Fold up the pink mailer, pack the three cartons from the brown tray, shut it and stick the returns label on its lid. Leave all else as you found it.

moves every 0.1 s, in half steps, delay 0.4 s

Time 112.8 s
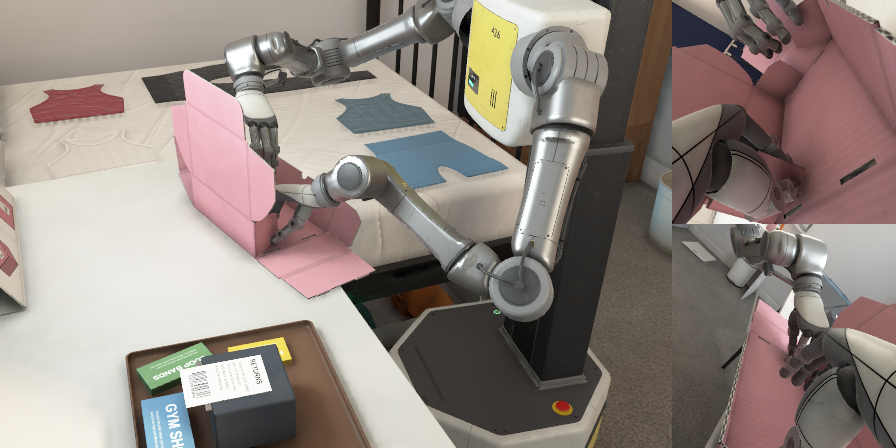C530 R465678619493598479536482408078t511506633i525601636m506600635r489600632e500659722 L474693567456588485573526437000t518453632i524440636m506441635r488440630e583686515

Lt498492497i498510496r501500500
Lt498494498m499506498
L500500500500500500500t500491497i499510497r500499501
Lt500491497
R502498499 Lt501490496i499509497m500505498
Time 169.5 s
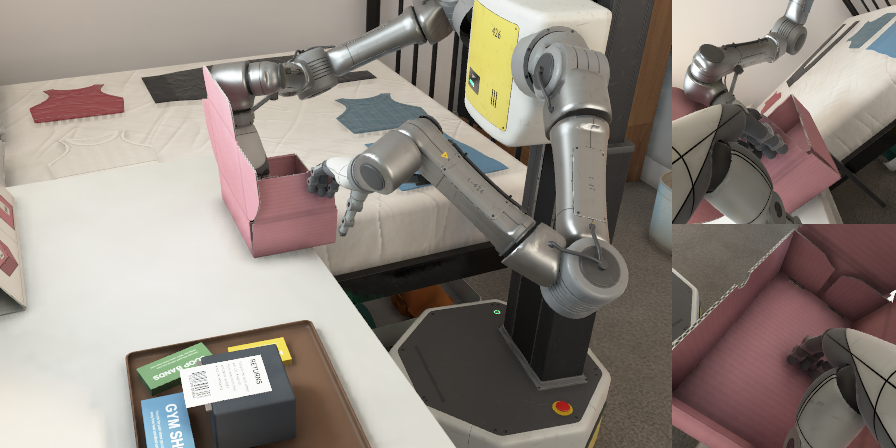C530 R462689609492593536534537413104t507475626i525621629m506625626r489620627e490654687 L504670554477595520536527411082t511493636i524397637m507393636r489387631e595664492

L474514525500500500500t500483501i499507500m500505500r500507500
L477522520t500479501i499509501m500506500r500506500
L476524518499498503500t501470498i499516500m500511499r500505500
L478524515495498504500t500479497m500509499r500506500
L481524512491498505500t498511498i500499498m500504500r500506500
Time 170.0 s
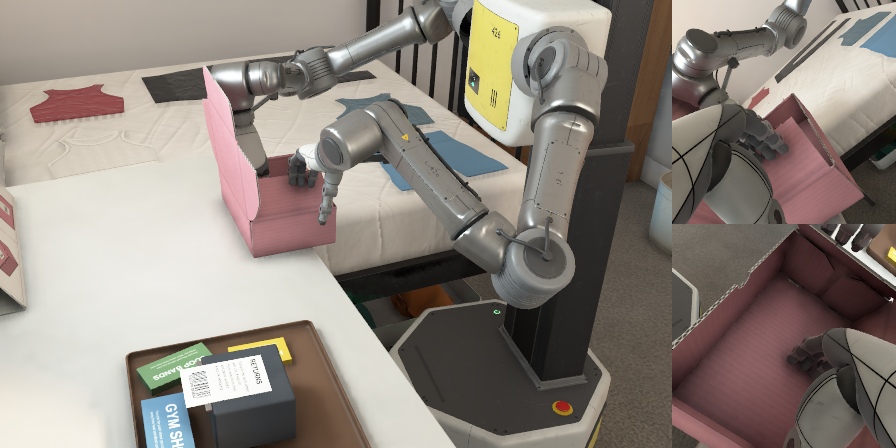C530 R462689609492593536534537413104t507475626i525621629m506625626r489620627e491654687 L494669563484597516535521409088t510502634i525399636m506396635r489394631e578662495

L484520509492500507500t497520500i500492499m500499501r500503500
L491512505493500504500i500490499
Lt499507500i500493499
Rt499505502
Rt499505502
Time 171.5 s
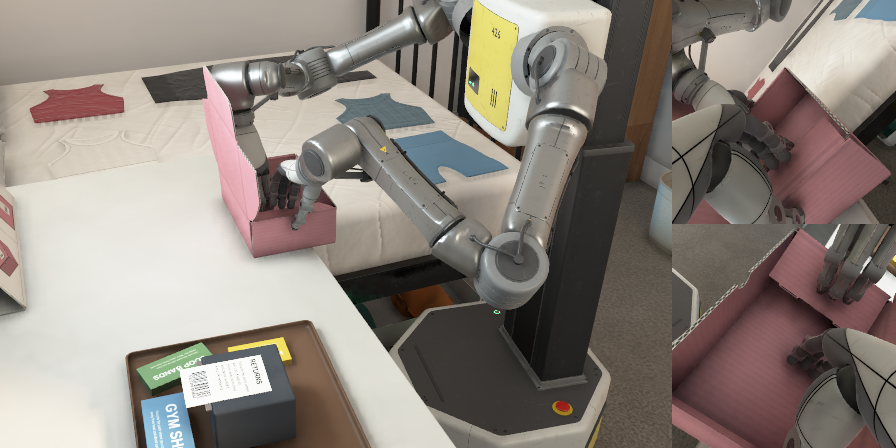C530 R462689609492593536534537413104t507474626i525621629m506625626r489620627e490654687 L483681567474596507531515406047t514475633i524413635m506412635r489410631e572667501

Rt499504502 L491508497484496516500t499493499i500504500m500503500r500504500e504518511
Rt499504502 L495512497484498516500t500491498i500507499m500504500
Rt499504502 L497514497484500516500t499497500i500504500m500502501
Rt499505502 L499516496485502517500t499497500i500504500m500501501r500502500
Rt499505502 L499518498485504517500t499497500i499504500m500501500r500502500
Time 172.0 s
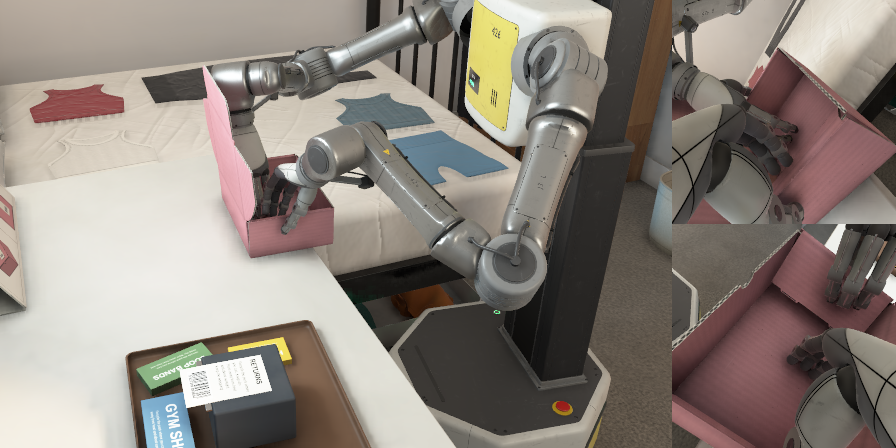C530 R462689609492593536533536413104t507475626i525621629m505625626r489620627e491654687 L479683565462592494532507406039t515474633i525418635m506418634r489420631e572669502

Rt499505502 L501516496484504516500t499495500i500505500m500503500r500502500
Rt499505502 L499514496485504513500t499495500r500503500
Rt499505502 L499514496483504512500t499494499i500505500m500503500
Rt499505502 L499512496483502512500t499493498i500506499m500504499r500503500
Rt499504502 L499508496484502509500t499493498i499507499m500504499r500503500
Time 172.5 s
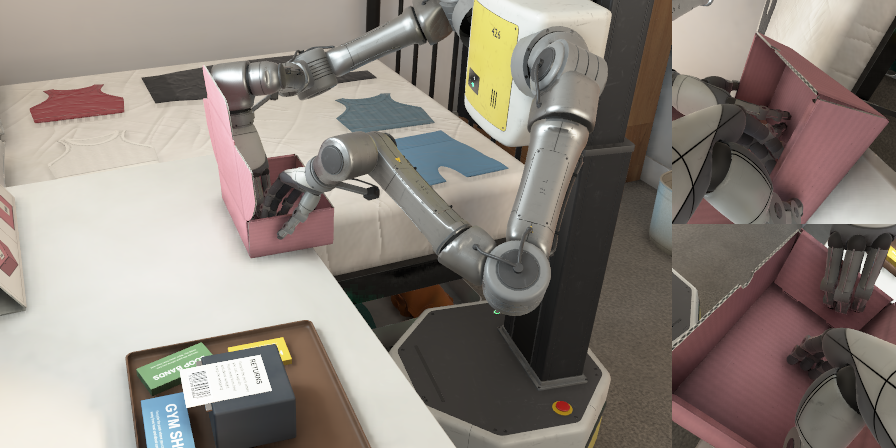C530 R462689609492593536533537413104t507475626i525621629m505625626r489620627e490654687 L478686564449584483531499405032t515470633i525422635m506422635r489424631e576673504

Rt499504502 L499506498487502506500t498493498i499507498m500504499
Rt499504502 L499506496493500504500t498492498i499508499r500502500
Rt499505502 L498504494t498491498i500509499m500502500
Rt499505502 L500504492501500502500t498490497i500510498m500502500
Rt499505502 L500502492503500501500t498489497i500512498m500503500r500501500
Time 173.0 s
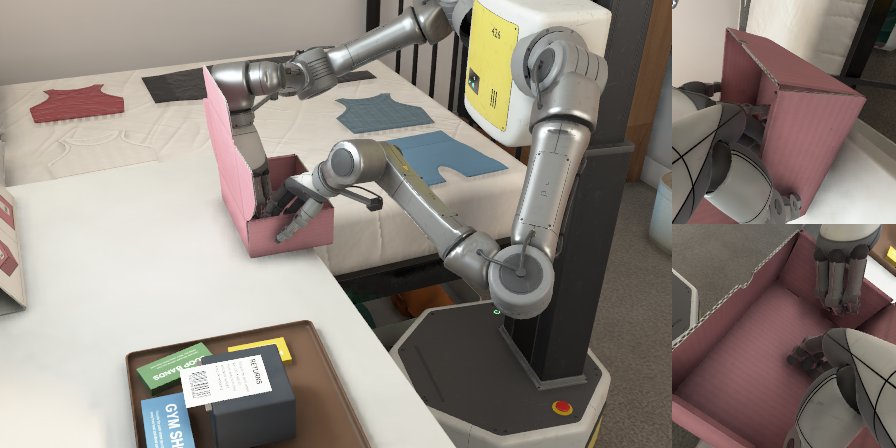C530 R462689609492593536533537413104t507475626i525621629m505625626r489620627e490654687 L477688562440575473529489405022t516464632i525425635m506427634r489428631e578675505

Rt499505502 L500502492504498501500t498488496i499513497m500503499
Rt499505502 L500500492505498503500t498488496i499514497
L500500492508500504500t498487496m500504499
L500498492509500503500t497487495i498515496m500505498
Rt499504502 L500496492509498503500t498485495i498517496m500506498r500501500
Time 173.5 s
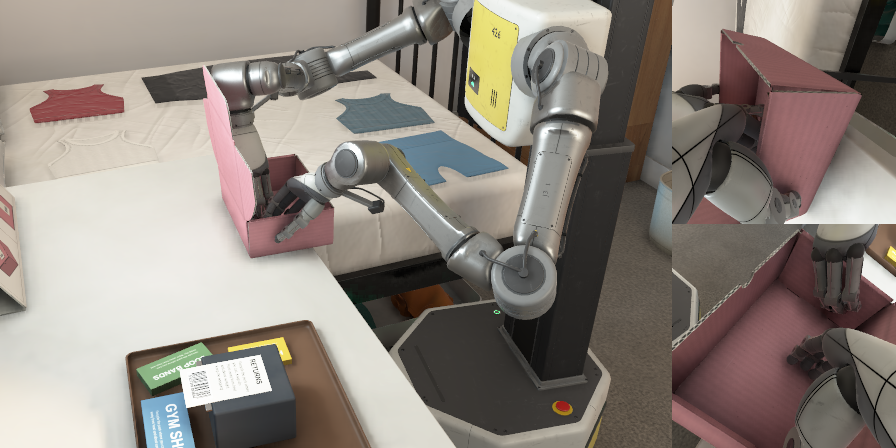C530 R462689609492593536533536413104t507475626i525621629m505625626r489620627e490654687 L477688562437573473528489405020t517463632i525424635m506429634r489431631e580676505

Rt499504502 L500494492508498504500t497485494i498519495m500508497r500502500
Rt499504502 L501494496508500504500t497484494
Rt499505502 L501492496508500504500t497483493i498519494m500509497
Rt499505502 Lt498481493i497519495r500501500
Rt499505502 Lt498480492i497519494m499509497
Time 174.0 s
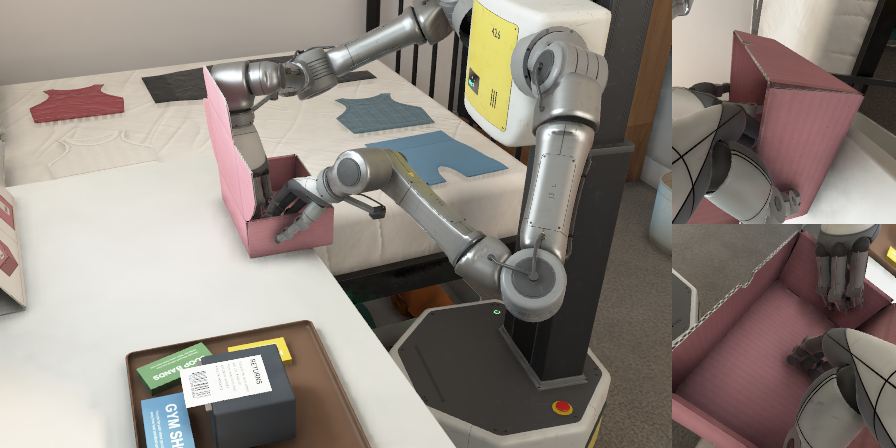C530 R462689609492593536533536413104t507475626i525621629m505626626r489620627e490654687 L477688561436574479529497404018t517461632i525424636m507429635r489431631e584677504

Rt499505502 Lt498479491i497519494
Rt499505502 Lt498478491i498519494m499509497r500502500
Rt499504502 Lt498477490m500509496
Rt499504502 Lt498477491m500509497
Lt497477490i497515495r500505498
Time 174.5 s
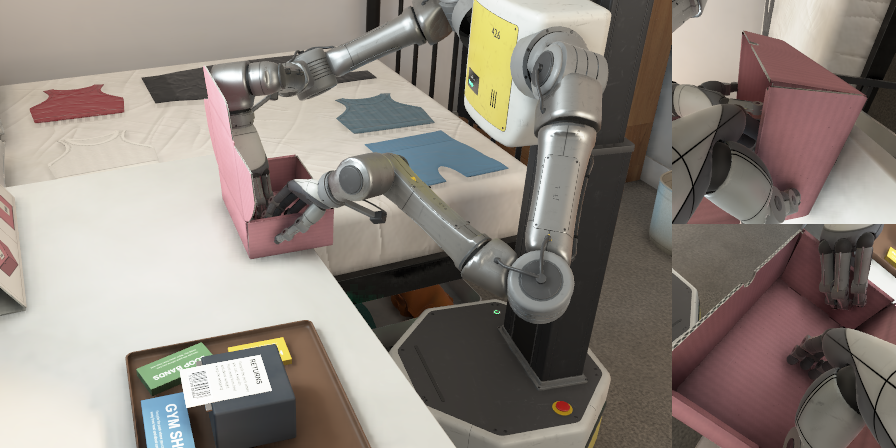C530 R462689609492593536534536413104t507475627i525621629m505626626r489620627e490654687 L477688561434573482529502404015t517460632i525428635m507431634r489433631e586677504

Lt497478490m499507498
Rt499506502 Lt497478490
Rt500506502 L501498504503500501500t496480492i499510497r500503499
Rt499505502 L499506504504502501500t495484494i499507498m500505498r500502500
Rt499504502 L499512503505504503500t494487495i500505499m500504499r500501500
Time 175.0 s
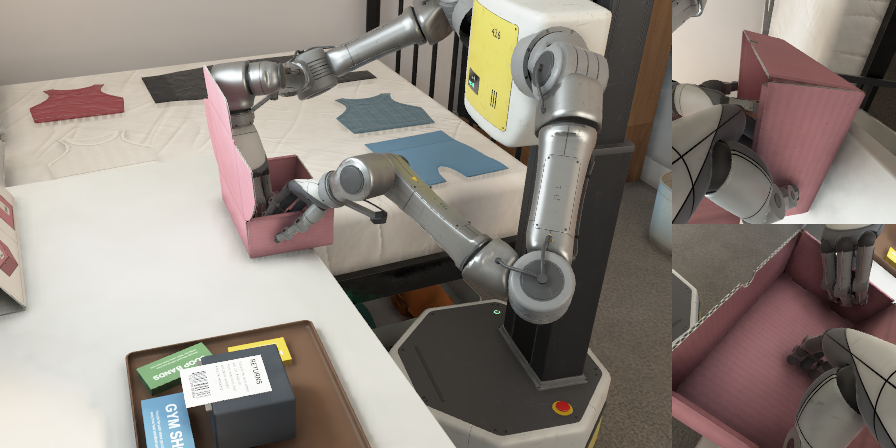C530 R462689609492593536534536413104t507474626i525621629m505625626r489620627e490654687 L477687560434573482529502404004t518456631i525436634m507436633r489435631e586677504

R502510506t499504502 L498520501t493489496i500503499m500503499
R502500506t499504502 L496526501504502501500t493491496r500502499
R501474510501500497500t499505502 L497530503t493492497i499502499
R500442515496500499500t499504502 L499528503t493492497i500501500m500502499r500501500
R503412522484500501500t499503501r500506496 L501524504499500498500t494490497i500500501
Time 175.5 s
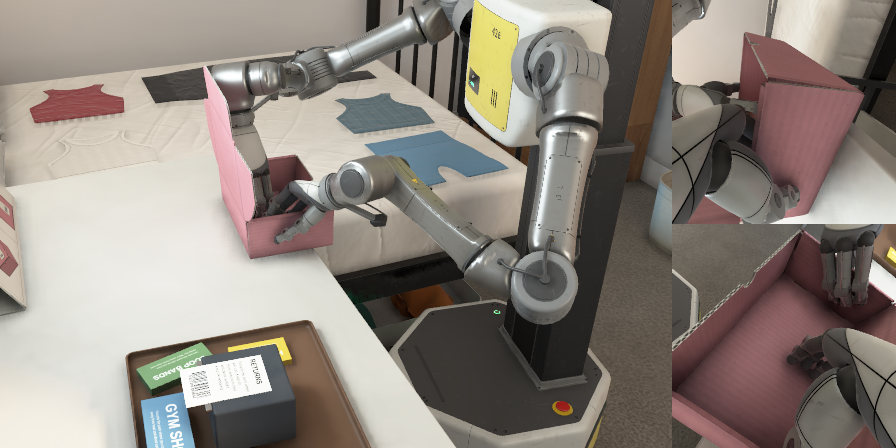C530 R462689609492593536534536413104t507475627i525621629m505625626r489620627e491654687 L477688560433573485527505404005t517458632i524437634m506437633r489436631e588677503

R504404532473500502500t499503500m500499500 L501526502t500490497i499504499m500500501
R503422543475502500500t500495497i500504498m500502500 L501528502t500490497r500501500
R504442551477504495500t499494497i500503498m500501500 L501528502t500492498i499503499m500501500
R503460564481508493500t500497498i500504498m500502500 Lt500497499i501500500m500501499
R506470578484514495500 L500526500t500501500i501499501m500500499r500499500
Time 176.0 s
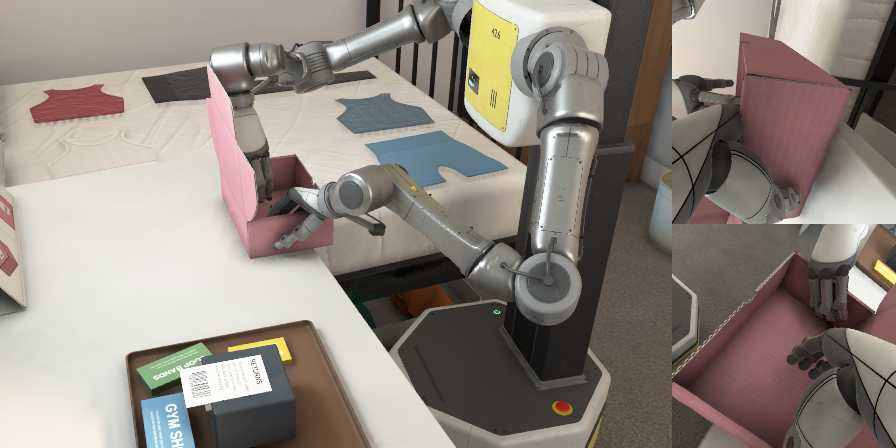C530 R462678611492595531534532411104t507479629i525621629m507624628r489621626e489650691 L477691560433573487527507404006t517460632i525437634m506437633r489437631e589678504

R508478592487520493500t500501500 L500528500i501498500m500499499
R509482602490524495500 Li500498500r500498500e516522516
R510488604491526497500 Lt500500499i500498500m500498500r500498500
R509492581495520497500 Lt500502499i500496500m500496500r500496500
R504498539499510498500 Lt499506500i500494500m500495501r500493500
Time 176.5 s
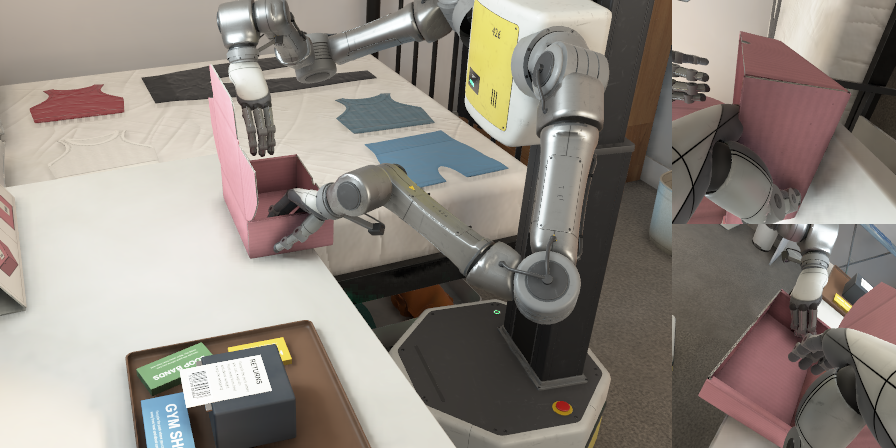C530 R464663625495599511528512405104t507477627i525625627m507626628r489626623e492651709 L477692561435575488527507404007t517461633i525437634m506437633r489437631e588677503

L499526496t499508501i500494501m500495502
Lm500496502r500496500
Lt499503501i500498501m500497501r500498500
L500500500500500500500
hold
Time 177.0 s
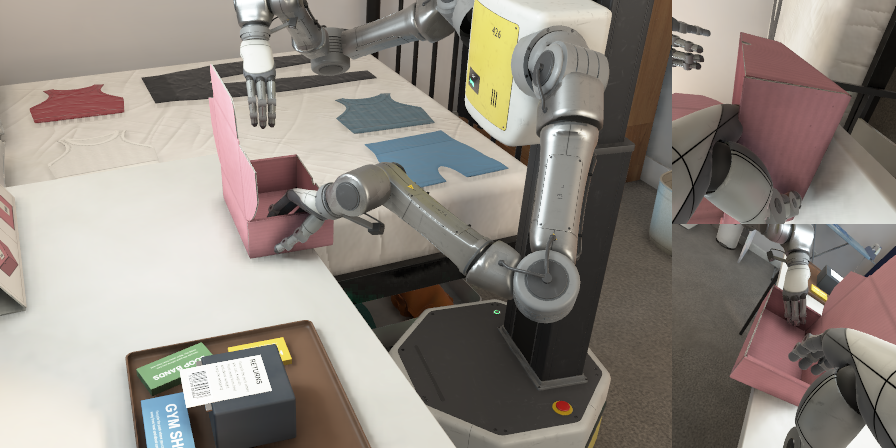C530 R466660647498600505511505401104t507477626i525626627m507626628r489626623e501654730 L477692561435575488526508404015t516464632i525433634m506433633r489432631e588678504

hold
hold
hold
hold
R505500528498508501500 L502508499497500505500t500501500
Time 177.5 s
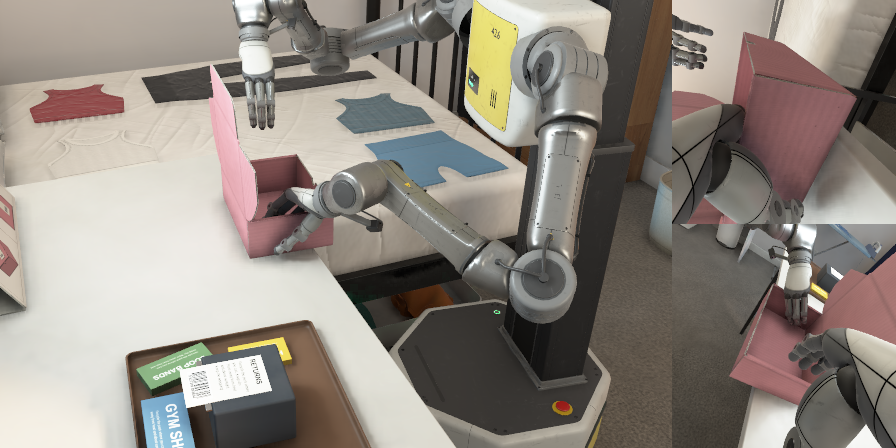C530 R465660646499600505511505401104t507477626i525626627m507626628r489626623e501654730 L477692561438577489526508404026t515470634i525428636m506428635r489427631e587677503

R509498554497514499500 L502514499496500508500
R511498568497518499500 L504520501496500508500
R508500560497516499500 L504526499495500510500
R503500535500510500500
R499500511
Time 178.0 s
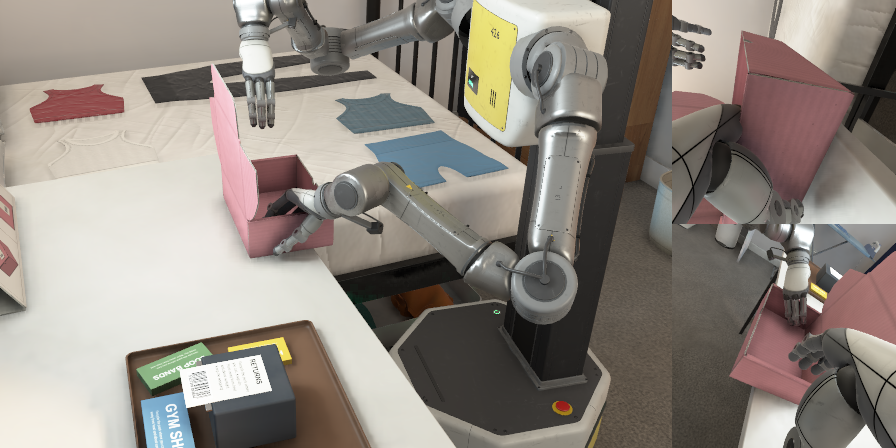C530 R466660648499600505509505401104t507477626i525626626m507626628r489626623e502654732 L476692561435575488527508404026t515470634i525428636m506428635r489427631e588678504

hold
hold
hold
Li500499499
R499500496
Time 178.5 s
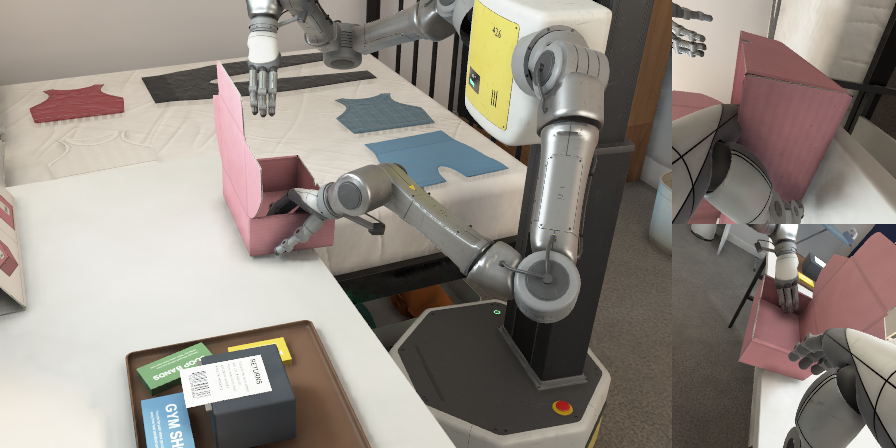C530 R467660660499600503498503400104t507477626i525626626m507626628r489626623e509654742 L477692561434574487527507404027t515471634i525428636m506428635r489427631e589678504

hold
hold
R501498497 Li500500501
hold
hold
L501520496t500497500i500502500m500503500r500503500
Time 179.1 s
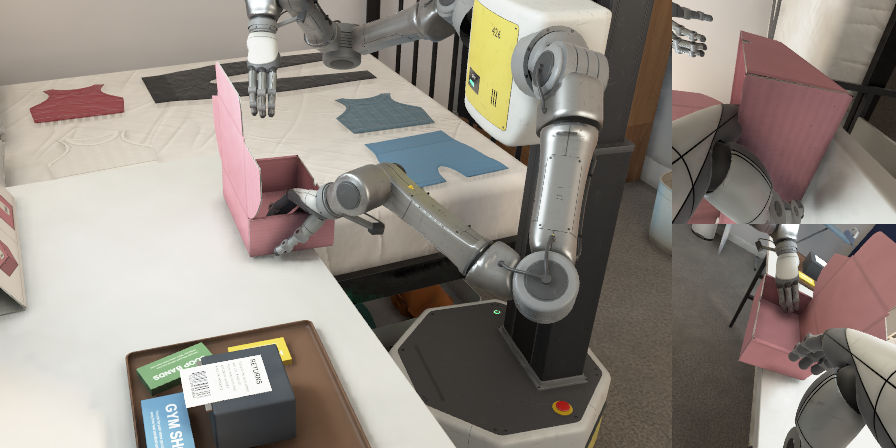C530 R467660660500600504498504400104t507477626i525626626m507626628r489626623e509654742 L477692561435575487527507404027t515471634i525427635m506428635r489427631e588678504

L501516496t501496500i500505500m500504500r500505500
L501510496r500505500
L501508497t501497500i500505500m500504500r500505500
L501504497t500497501i500505500m500504501r500505500
L501502497i500505500m500504500r500505500
L501502497t501496500i500506500m500505500r500505500
L502502499t501494500i500506500m500505500r500505500
L499502496t501494500i500506500m500505500r500505500
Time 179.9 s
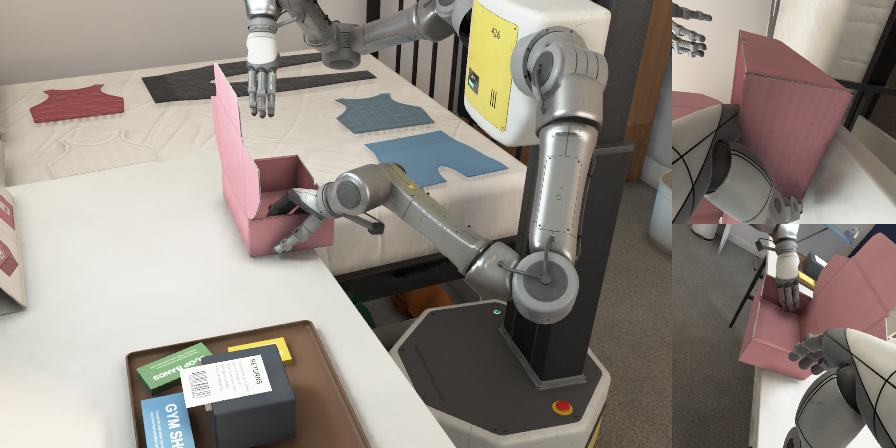C530 R467660660500600504498504400104t507477626i525626626m507626628r489626623e509654742 L477692561434574487527506404018t516467634i525433636m506433635r489433631e588678504

L494502487t500499500i500501500m500505500r500503500
L481502474t501492497i499505498m500502499r500502499
L469504462499498503500t502478492i498512495m500504497r500504498
L457502449499496503500t504467485i497518492m500507495r500505498
L447502439499494504500t504465484i496519491m500509495
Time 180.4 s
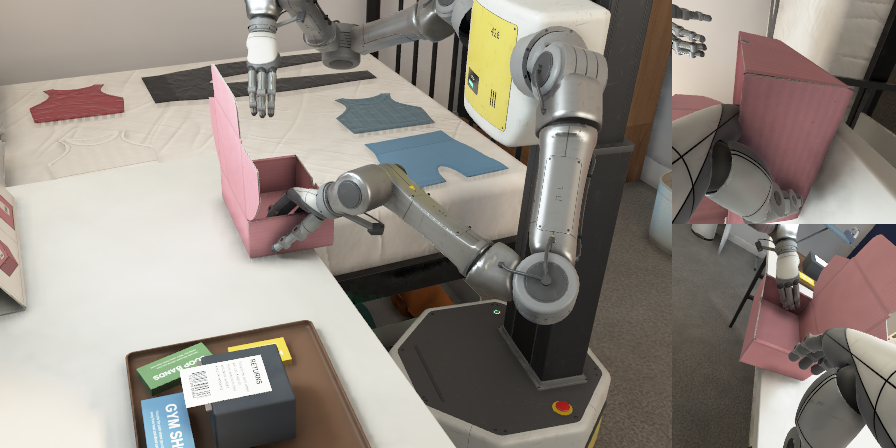C530 R467660660500600504498504400104t507477626i525626626m507626628r489626623e509654742 L476691561433573486527506404007t516463635i525440636m506439636r489440632e589678504

L441502433501494504500t504466484r500505498e475482493
L445502433499494503500t504467485r500506497
L465502456t504467485i501520491r500505498
L488500483t504467484r500503499
L499500496t503467485r500502500
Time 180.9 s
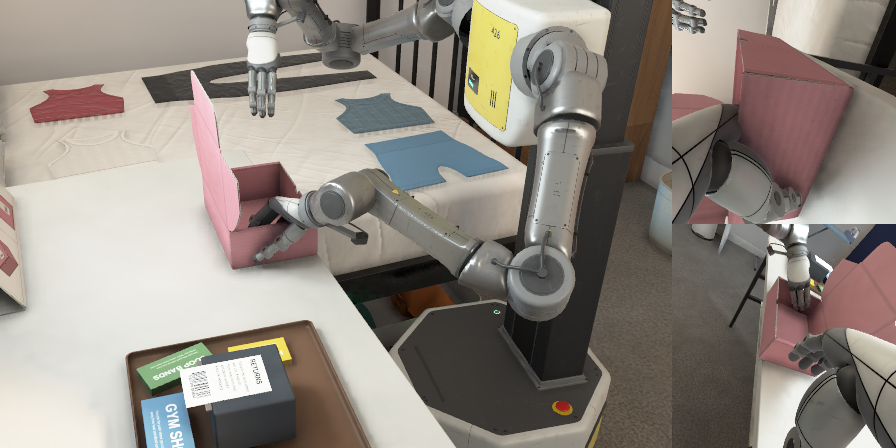C530 R467660660500600504498504400104t507477626i525626626m507626628r489626623e509654742 L467692550433573484529506405004t517461634i525441636m507441635r489440632e584673501

Lt503467485i502521491
R496500493497498499500 Lt503467484
R472506465494488500500 L500502500494504502500t503467484r500503499
R448510435489476499500 L501502502491508499500t503467484i496518491r500505498
R435512420489468499500 L500504500489508497500t503466484i495516492
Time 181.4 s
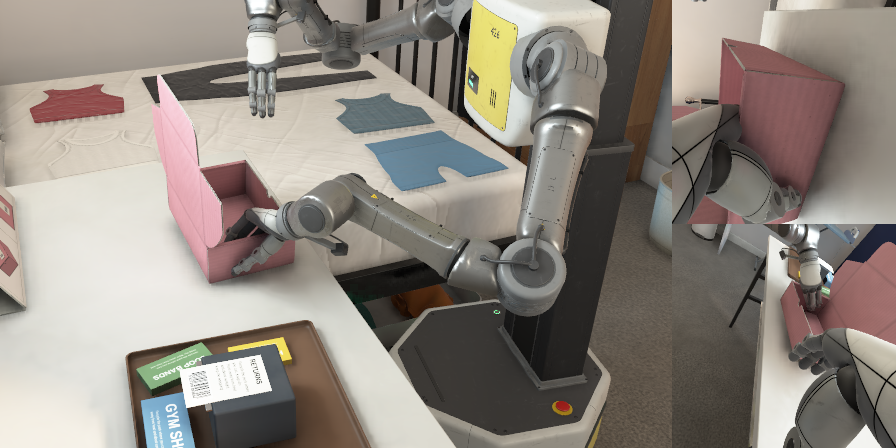C530 R467660660500600504498504400104t507477626i525626626m507626628r489626623e509654742 L459692541434573482532506405003t517461634i519441635m507442634r489443631e580669499

R437512419487468500500 L500502500489506497500t503466484m499508496
R445510431489472499500 L501502502491506499500t503467485i495518492
R458508448492478500500 L501502502492506500500t502474490i497514494m499506497r500504498
R478502471 Lt500491497i500505498m500502499r500501500
R494500489 Lt500501500i503500500m501500500r500499500
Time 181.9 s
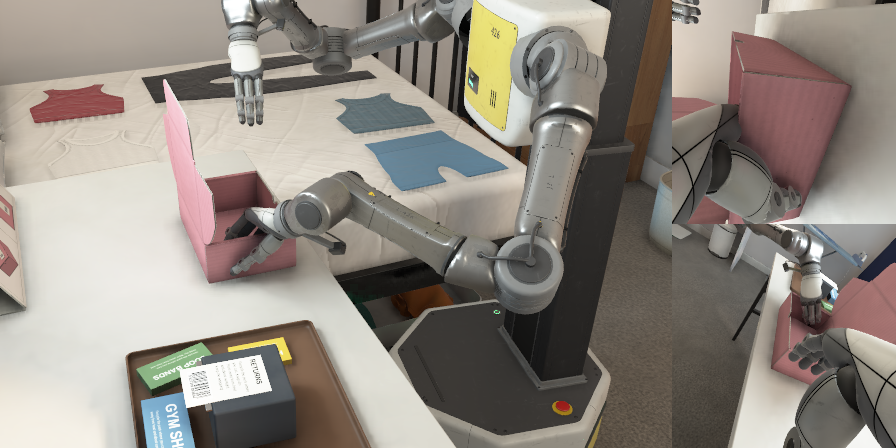C530 R458662648501600497514497401104t507477626i525626626m507626628r489626623e501654730 L459692541435573481529501404003t517461634i526441636m507441635r489442632e578667499

R500498500499500503500 Li501500500m501499500r500498500
Lt500501500i501500500m500499500
L503502501498500501500i501500500m500499500r500498500
Lt500501500i500498500m500498500r500497500
Lt500501499i500498499
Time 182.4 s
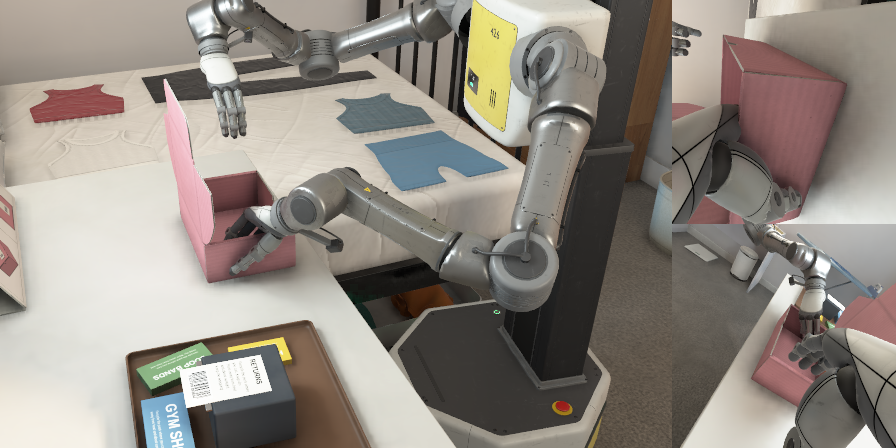C530 R448664636503600492529492405104t507477626i525626626m507626628r489626623e494652717 L459692541435573480525496403006t516462634i525440636m507441635r488442632e576665498

hold
L502500499t499504500i500495500m500496500r500495500
L502498499t500502500i499497500r500495500
L503494501501498502500t499504500i499495500m499494500r500493500
R503498501 L501488502503494501500t500501500i499498500m499497500r500497500
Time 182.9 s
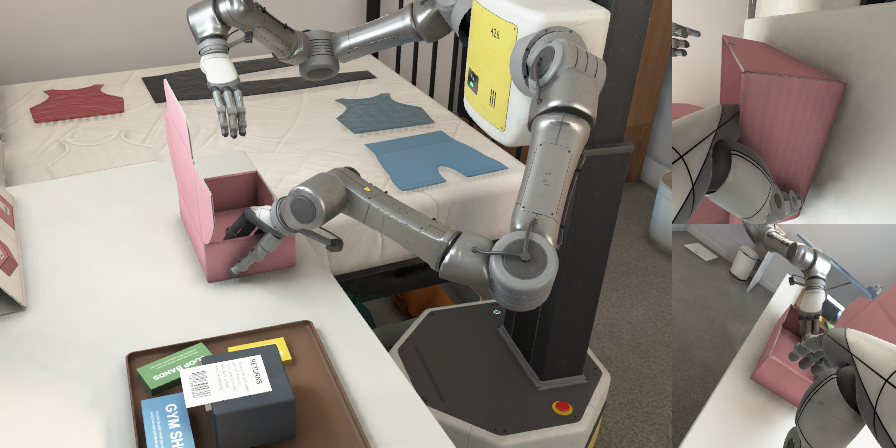C530 R448664636502600492529491405104t507477626i525626626m507626628r489626623e494652717 L459692541435574480525495403010t516464634i526437636m507438635r488439631e576665498

L501476502507488496500t499504500i500495500m499495500r500495500
L501464502514484491500t499504500i500495500m500495500r500495500
L501456502517488486500
L503452501515494483500t500501500i500499500r500498500
L508446498516498476500t500501500i500499500m500498500r500499500
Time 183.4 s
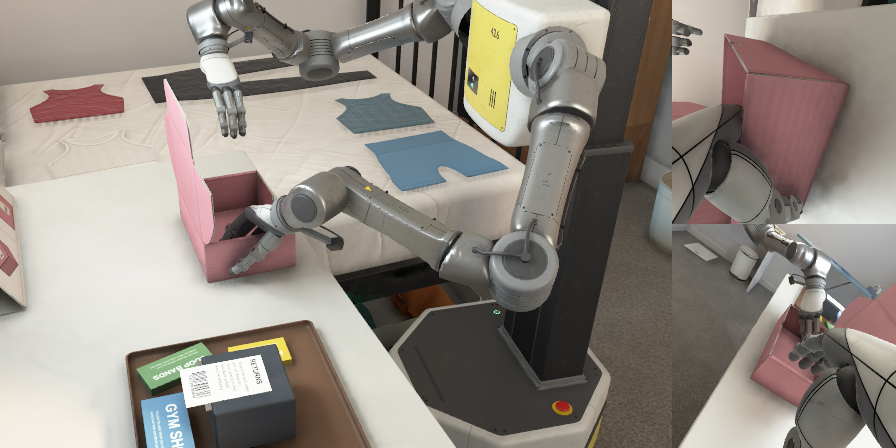C530 R448664636502600492529491405104t507477626i525626626m507626628r489626623e494652717 L459691541436574479527496404019t516468634i525432635m507432635r488431631e576665498

L513442496518502469500t500502500i500498500m500498500r500498500
L517442495517502467500
L521448493515500468500t500502500i500498500m500498500r500498500
L527456492514498471500t500502500i500498500r500498500
L528464489512492473500t500502500i500498500m500498500
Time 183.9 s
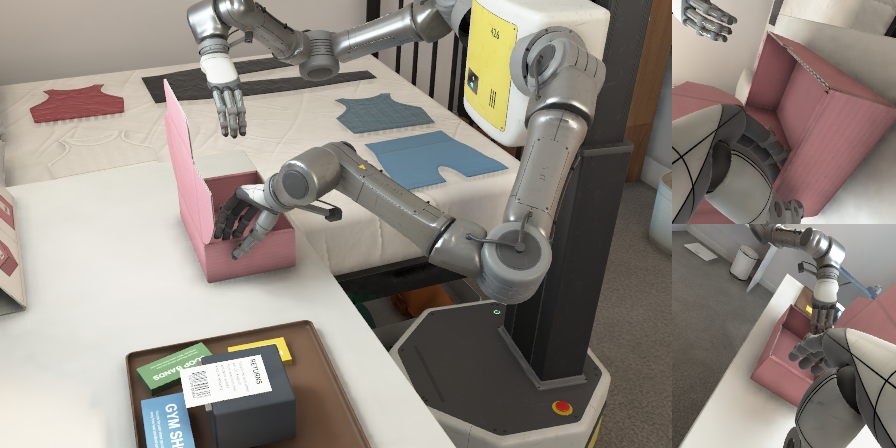C530 R448664636502600492529491405104t507477626i525626626m507626628r489626623e494652717 L460680541449585485535504407028t515471634i525428635m507427635r488427631e571659496

L533472483511484476500t499503500i500497500m500497500r500497500
L534474481510476478500i500498500
L536478480509472481500t499503500i500497500m500497500r500497500
L537482478507468483500
L536486476506466486500t499504500i500497500m500497500r500497500
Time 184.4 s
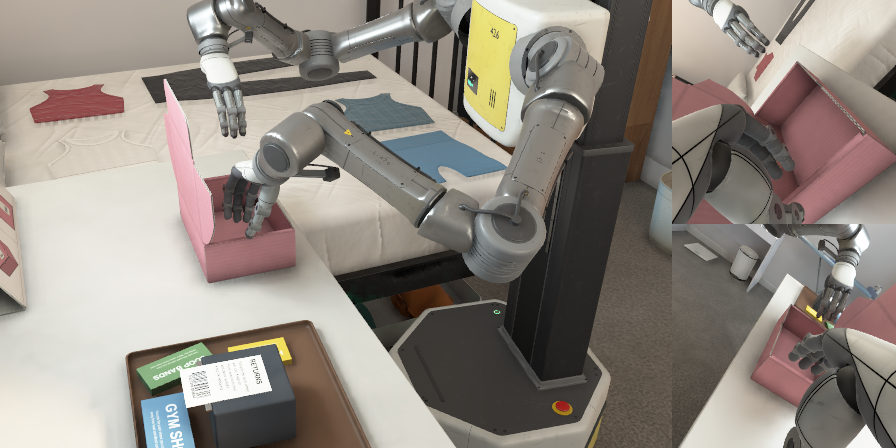C530 R448664636502600492529491405104t507477626i525626626m507626628r489626623e494652717 L466668539474596496539507408034t515474634i525424635m507424635r488423631e566646492

L537490478507466487500t500502500m500498500r500498500e536498487
L537494478505466490500t499504500i500496500m500496500r500496500
L535496477502466493500
L523496486501478496500
hold
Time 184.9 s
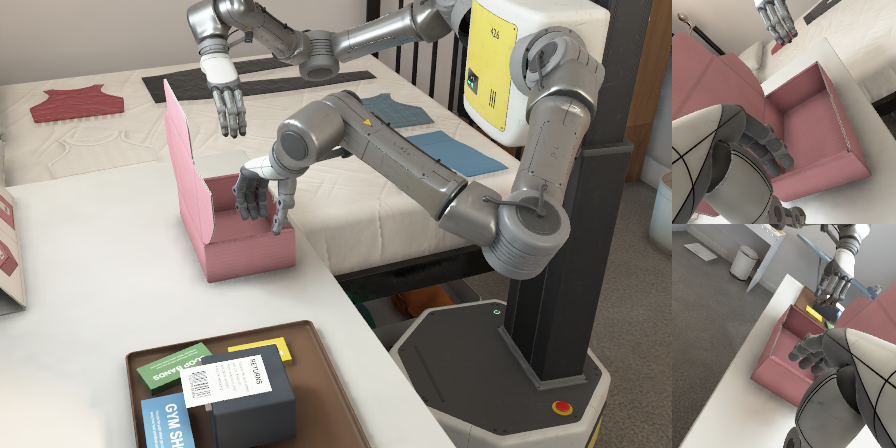C530 R448664636502600492529491405104t507477626i525626626m507626628r489626623e494652717 L476663533491600500563506422042t514478634i525420635m507420635r488420631e573642487

hold
hold
hold
hold
R503498503
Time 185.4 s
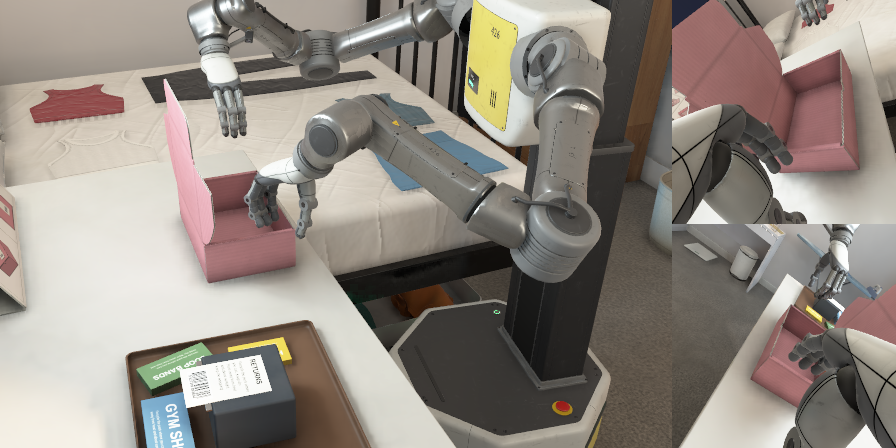C530 R448664636502600492529491405104t507477626i525626626m507626628r489626623e495652717 L483662529496600501579504439049t513482634i525416635m507416635r488416631e582641484

R504498505
hold
hold
hold
B501504498
B504516493
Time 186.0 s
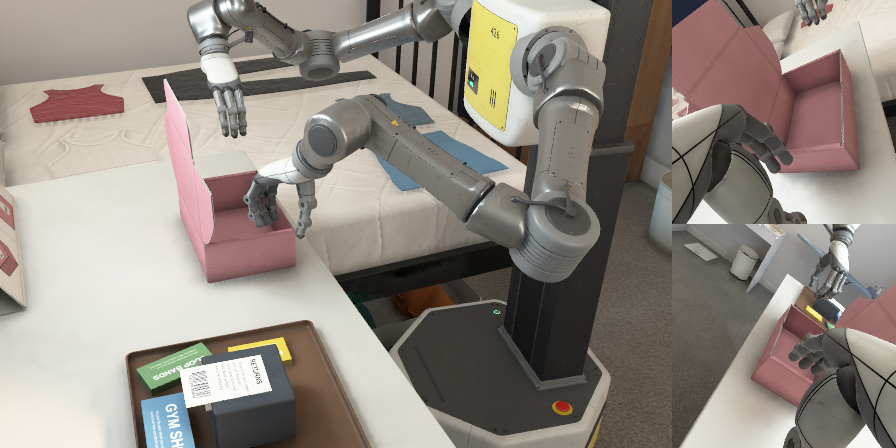C530 R449664636502600492529491405104t507477626i525626626m507626628r489626623e495652717 L483663529496600501579503438050t513482634i525416635m507416635r488416631e582641484

L502500499 B508531485
B511543479
B513548478
B512546479
B509537483
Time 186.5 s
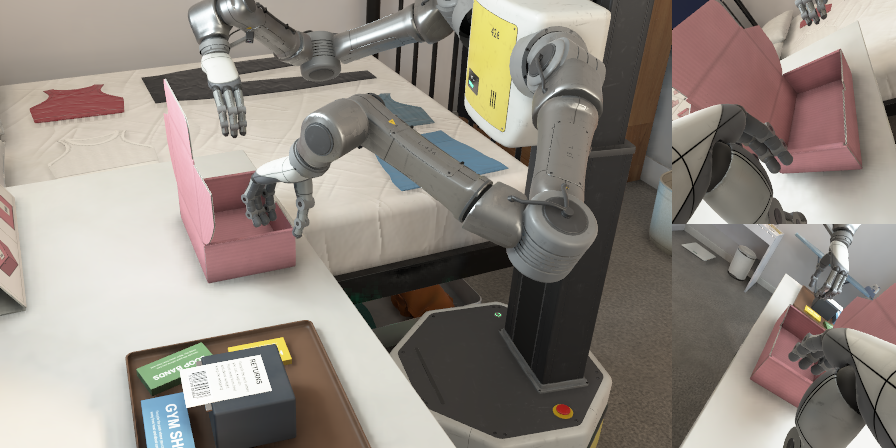C530 R449664636502600491528491404104t507477626i525626626m507626628r489626623e495652715 L481662528496600500578503437050t513482634i525416635m507416635r488416631e580641482

B505521490
hold
hold
hold
hold
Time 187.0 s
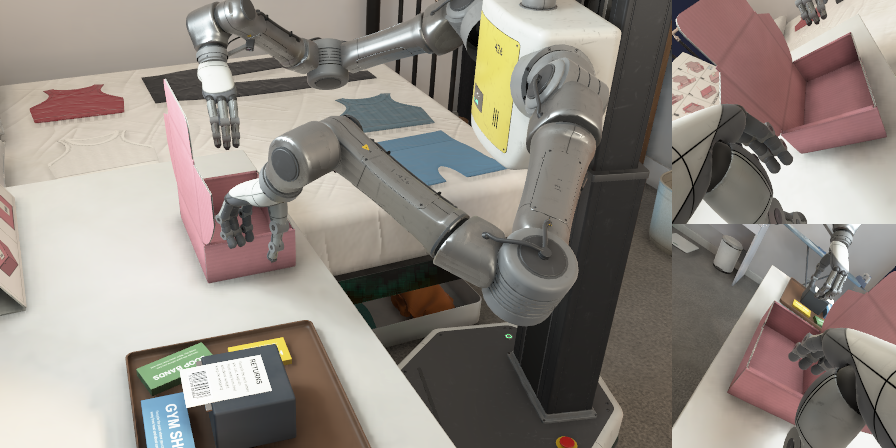C530 R448664622502600492521492403104t507477626i525626626m507626628r489626623e501652700 L473663512497600502573504432050t513482634i525416635m507416635r488416631e568641461

hold
hold
hold
hold
L491498457501484497500t500503500i500497500m500497500r500497500
